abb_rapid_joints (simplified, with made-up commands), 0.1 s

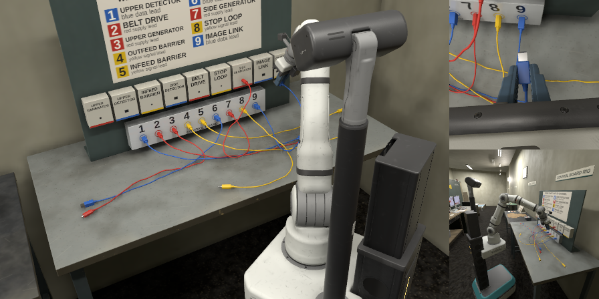R joints 59 20 90 26 49 -55, 445 -487 220, 48 -14 -87, -30 -95 -1, 15. Torso joints 428. Base. Camera -336 871 936, 52 -66 -54, -81 -59 -6
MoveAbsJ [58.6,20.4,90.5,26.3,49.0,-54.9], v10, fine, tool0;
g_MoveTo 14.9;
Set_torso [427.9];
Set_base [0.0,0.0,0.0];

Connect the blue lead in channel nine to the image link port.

MoveAbsJ [55.8,26.3,82.3,21.6,47.1,-42.9], v400, fine, tool0;
g_MoveTo 0.0;
Set_base [-0.1,0.0,0.0];
